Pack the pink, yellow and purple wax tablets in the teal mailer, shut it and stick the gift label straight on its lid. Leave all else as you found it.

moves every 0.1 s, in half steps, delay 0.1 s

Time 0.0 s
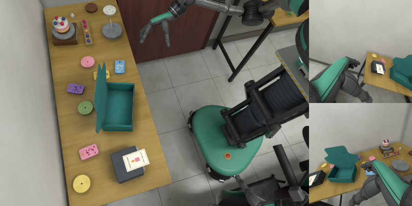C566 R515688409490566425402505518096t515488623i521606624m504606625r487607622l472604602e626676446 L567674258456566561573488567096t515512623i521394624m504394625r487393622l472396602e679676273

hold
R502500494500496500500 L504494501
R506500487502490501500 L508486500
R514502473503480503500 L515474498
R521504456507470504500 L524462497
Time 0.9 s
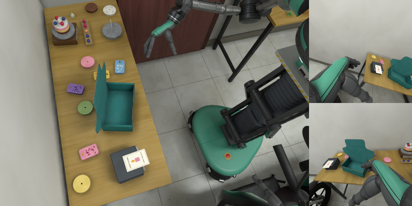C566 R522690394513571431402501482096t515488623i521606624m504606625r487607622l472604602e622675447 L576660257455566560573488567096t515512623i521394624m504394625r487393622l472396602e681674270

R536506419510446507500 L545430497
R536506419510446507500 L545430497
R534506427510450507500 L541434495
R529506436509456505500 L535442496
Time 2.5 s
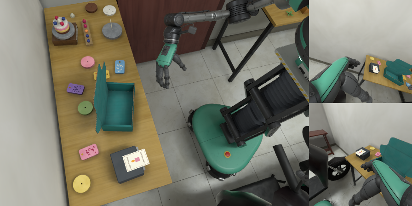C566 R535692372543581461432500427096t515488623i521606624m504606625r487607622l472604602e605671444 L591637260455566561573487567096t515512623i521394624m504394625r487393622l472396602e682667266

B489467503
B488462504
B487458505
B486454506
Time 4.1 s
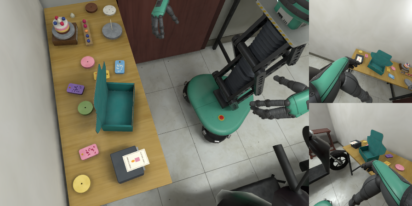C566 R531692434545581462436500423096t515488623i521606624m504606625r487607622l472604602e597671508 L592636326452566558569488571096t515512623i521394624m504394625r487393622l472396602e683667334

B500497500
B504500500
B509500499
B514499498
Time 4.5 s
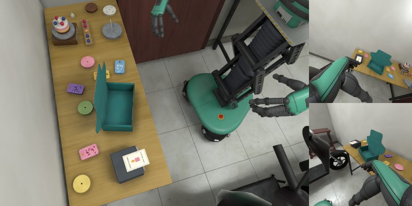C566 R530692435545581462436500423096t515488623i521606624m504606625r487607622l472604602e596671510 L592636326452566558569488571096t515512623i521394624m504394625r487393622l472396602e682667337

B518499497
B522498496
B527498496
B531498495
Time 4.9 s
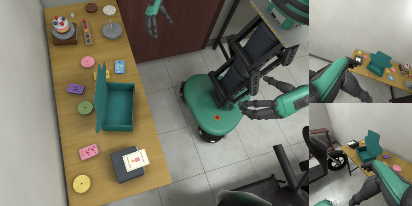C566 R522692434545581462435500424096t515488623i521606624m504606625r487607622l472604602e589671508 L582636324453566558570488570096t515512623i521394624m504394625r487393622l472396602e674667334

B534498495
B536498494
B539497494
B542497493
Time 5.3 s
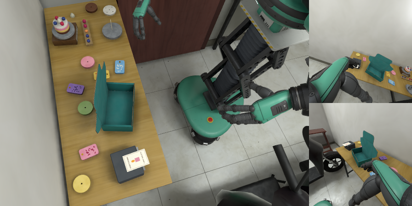C566 R506692430544581461434500425096t515488623i521606624m504606625r487607622l472604602e573671504 L564637320454566559571487569096t515512623i521394624m504394625r487393622l472396602e655667328

B544497493
B544497493
B545497493
B545497493
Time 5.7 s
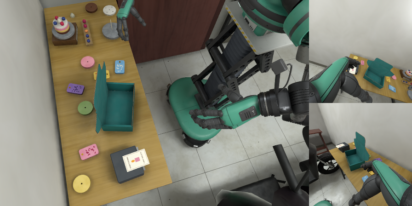C566 R487692427543581460432500426096t515488623i521606624m504606625r487607622l472604602e556671499 L543637316455566560573487568096t515512623i521394624m504394625r487393622l472396602e634667322

B545497493
B543497493
B542497493
B540497494
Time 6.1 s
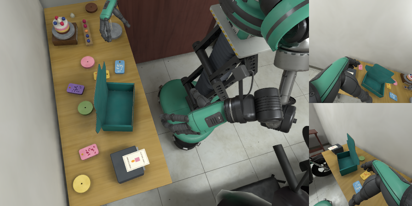C566 R471692425543581460431500428096t515488623i521606624m504606625r487607622l472604602e544671496 L525637313456566561574487566096t515512623i521394624m504394625r487393622l472396602e619667318

B538498494
B535498495
B531498495
B527498496
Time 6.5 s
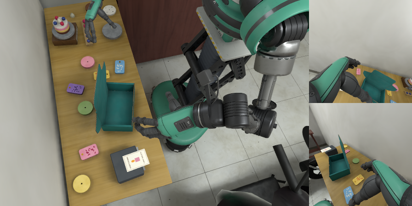C566 R456693423542581459430500429096t515488623i521606624m504606625r487607622l472604602e529671493 L508637310457566562575487565096t515512623i521394624m504394625r487393622l472396602e601667313

B523498496
B519499497
B515499498
B510499499
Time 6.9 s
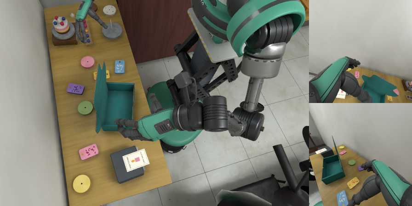C566 R446693422542581458429500430096t515488623i521606624m504606625r487607622l472604602e519671491 L497637308458566562576487564096t515512623i521394624m504394625r487393622l472396602e588667310

B505500499
hold
hold
hold
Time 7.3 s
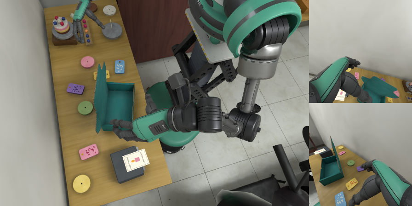C566 R445692422541581458429500430096t515488623i521606624m504606625r487607622l472604602e518671491 L495637308458566562576487564096t515512623i521394624m504394625r487393622l472396602e587667310

hold
hold
R498502499 L498502499
R500510500e499510504 L500510500e502510499
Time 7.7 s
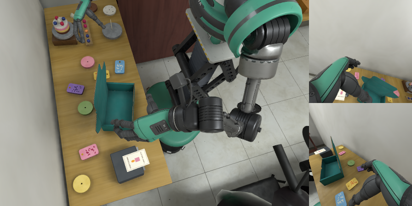C566 R445693422541581458429500430096t515488623i521606624m504606625r487607622l472604602e518671491 L496637308458566562576487564096t515512623i521394624m504394625r487393622l472396602e587667310

R502526501e498524506 L502526501e504524495
R502544501e498540508 L500544500e506540495
R500552500e498546506 L498552499e507546498
R498552499e498544506 L498550499e504546499
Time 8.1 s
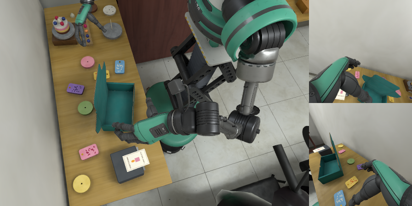C566 R446700422541581458429500430096t515488623i521606624m504606625r487607622l472604602e518675492 L496644308458566562576487564096t515512623i521394624m504394625r487393622l472396602e588672310

R500544500e498542506 L500544500e503542497
R500538500e496542505 L502538501e500540494
R500536500e496542507 L502536501e498540493
R500528500e493540508 L500530500e495536488
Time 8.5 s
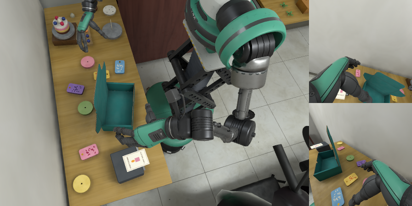C566 R445710422541581458429500430096t515488623i521606624m504606625r487607622l472604602e517685493 L496654308458566562576487564096t515512623i521394624m504394625r487393622l472396602e589682309

R500514500e495526509 L500514500e497522489
hold
L502496501
hold
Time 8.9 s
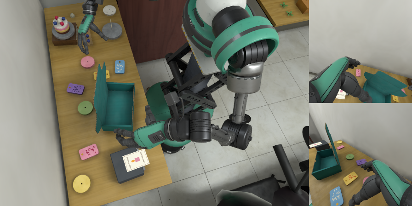C566 R445712422541581458429500430096t515488623i521606624m504606625r487607622l472604602e516690494 L496656308458566562576488564096t515512623i521394624m504394625r487393622l472396602e588687307

hold
hold
Lm500503500
R500500500 Li498500500m500520498r500513502l500503502
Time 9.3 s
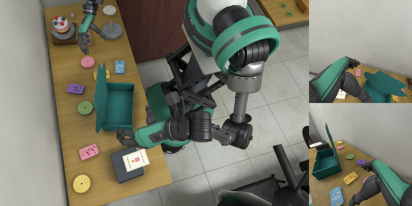C566 R445713422541581458429500430096t515488623i521606624m504606625r487607622l472604602e516690494 L496657308458566562576487564096t515512623i521394624m504394625r487393622l472396602e589687307

Li496500500m500547483r501546492l502524507
Li495500500m502555459r502561468l506556494
Lm502539454r502549450l507561465
Li498500500m502515468r502521458l504537454
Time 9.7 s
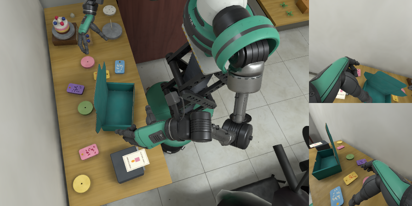C566 R446712422541581458429500430096t515488623i521606624m504606625r487607622l472604602e516690494 L496657308458566562576487564073t515512623i516395624m506453588r489456591l477452596e589687307

Ll501509465
Lm500500496l500500488
Lr500500495l501499495
Rm500497500
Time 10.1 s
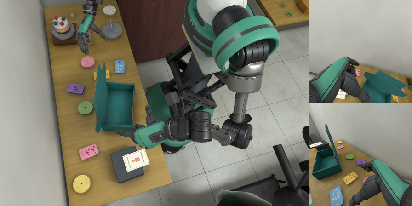C566 R445712422541581458429500430096t515488623i521606624m504606625r487607622l472604602e516690494 L496657308458566562576487564072t515512623i515395624m506456575r490460570l478462562e589687308

Ri498500500m500480498r500487501l500497502 Lr500499497
Ri496500500m500453483r500460494l502476507
Ri495500500m502444459r502439468l506444494
Rm503461454r503450451l507439465
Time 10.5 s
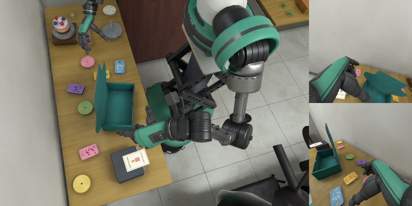C566 R445712422541581458429500430085t515488623i518605624m504570616r487577620l473588608e516690494 L496657308458566562576487564072t515512623i515394624m506456574r490460567l479461560e589687308

Ri498500500m502485468r502476457l504463454
Rr501495478l501491465
Rm500500496l500500488
Rt500501500i500499500r500500494l501501495
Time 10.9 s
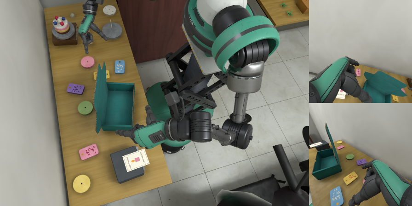C566 R445712422541581458429500430072t515488623i515605624m506544575r490540570l478538562e516690494 L496657308458566562576487564072t515512623i515394624m506456574r490460567l479461560e589687308

R499502496502496501500t500506501i500493501
R501506490503490503500t500511501i500489501
R499512481505480506500t500515501i500486501
R500522471505468510500t500509502i500491502m500500499l500500499
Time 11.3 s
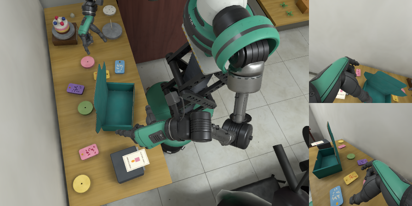C566 R446714420543583463435500424055t515499624i516594625m506544574r490540566l479539560e514690492 L496657308458566562576487564072t515512623i515394624m506456574r490460567l479461560e589687308

R499526460509458513500t500501500i500498500m500499500l500500499
R501532454510450515500t500503500i500498500l501500500
R500534452507448519500t500513500i500488500m500500499r500501499l500500499
R502534451507446519500t499498500i499501500m500500499r500501500l500500501
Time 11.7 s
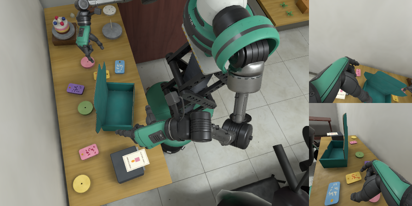C566 R446720413543588481460500408048t515503625i516589626m506543574r490540566l479539559e507688485 L496657308458566562576487564072t515512623i515394624m506456574r490460567l479461560e589687308

R502534451504446520500t500499499i500502499m500501500
R503532453503448520500i500505499m500500501r500500501
R504530457501452519500
R503526463501458517500
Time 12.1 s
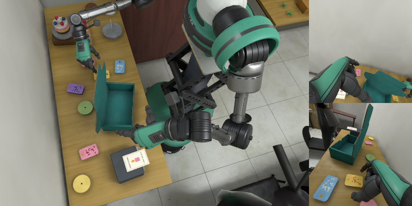C566 R446728402533594500502500400046t515505624i515588625m506543574r490540566l479539560e497683469 L496657308458566562576487564072t515512623i515394624m506456574r490460567l479461560e589687308

R502520471500468513500
R501514482500478508500
R500508492499488504500
hold
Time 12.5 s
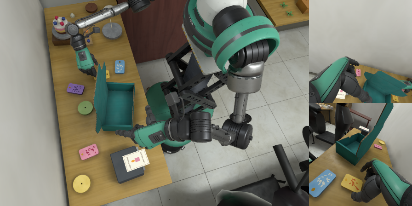C566 R446732398526596506520500402046t515505624i515588625m506543574r490540566l479539560e495681463 L496657308458566562576487564072t515512623i515394624m506456574r490460567l479461560e589687308

hold
R502502501
R504508501
R506514502
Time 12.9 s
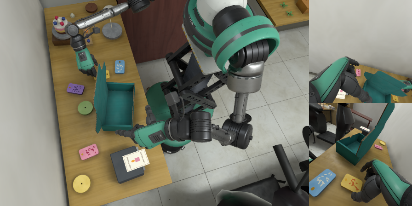C566 R446732398526596505520500402046t515505624i515588625m506543574r490540566l479539560e495680463 L496657308458566562576487564072t515512623i515394624m506456574r490460567l479461560e589687308

R508520502
R511528505
R513532506499502502500
R511530505
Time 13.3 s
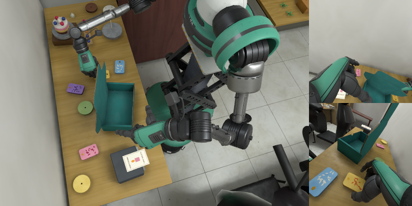C566 R448738399526596506520500402046t515505624i515588625m506543574r490540566l479539560e496682463 L496657308458566562576487564072t515512623i515394624m506456574r490460567l479461560e589687308

R510524503t500505500i500497500
R506516502t500510500i500491500
R504510501t500514500i500487500
Rt500512500i500488500
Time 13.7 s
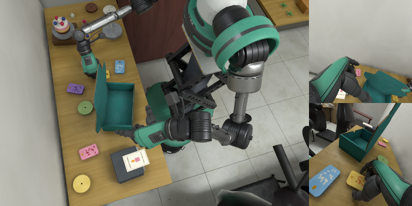C566 R449742399525597505519500402037t515511624i515582625m506543574r490540566l479539560e498684464 L496657308458566562576487564072t515512623i515394624m506456574r490460567l479461560e589687308

Rt500510500i500488500
Rt500499500i500497500
R500500500t501506499i501492499m500500498r500500498l500500498
Rt501512498i502486497m500500497r500500497l501500497
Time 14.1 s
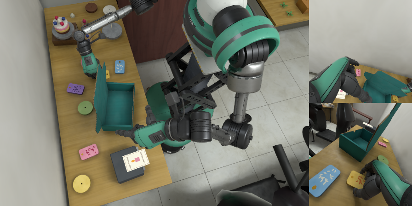C566 R450743399525597505519500402029t515515624i515576626m506543574r490540566l478539560e498685464 L496657308458566562576487564072t515512623i515394624m506456574r490460567l479461560e589687308

Rt501515497m500500497
Rt500518497i501484497m500500497r500500497l501501497
Rm500500497r500500497
R500498500m500500497l501500498 L500500500t500497501i500502501
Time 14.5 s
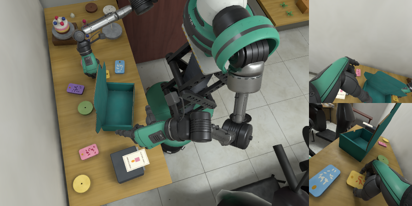C566 R449743399525597505519500402028t515517624i515575625m506544570r490540562l479540556e498685464 L496657308458566562576487564072t515512623i515394624m506456574r490460567l479461560e589687308

R500490500t501517497m500500497r500500497l500500498 L492510500498502499500t500495501i500504501r500500499
R502480501 L482524497496504499500t500484504i500516504m500500497r500500497l500500498
R504468507500506500500m500500497r500501497l500500498 L469544493494504498500t500496501i500502501m500501500r500500499l500500499
R508458517500514500500 L455562491492506498500t500503499i500495498m500500501l500500501
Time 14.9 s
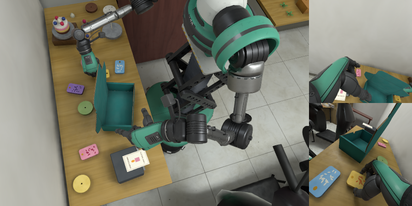C566 R450739400525597505518500402028t515517624i515576625m506544567r490540559l479540554e499685466 L492662307460568562577488563055t515502626i516408627m506456573r490460565l479461558e589687308

R516452530498524499500i502483497m500500497r500501498l500501498 L441580489490510497500r500500501l500500501
R528450540498534501500 L433592488490510499500
R541452544499544502500 L429598487490508499500
R553456539499550502500m500501499r500501499l500501499 L429598485490508499500
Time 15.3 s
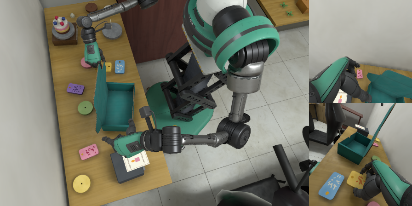C566 R454730406524597499498500400028t515517624i515576625m506544564r490541557l478541552e504688478 L480679305465572560581491558064t515509624i516403626m506456575r490460566l479461560e587688309

R565458521498554499500 L429600485490508499500
R573460499496554499500 L429600485490508499500
R577466471496552499500r499501499 L430602483490508499500
R576470447498552499500 L432602482490510499500
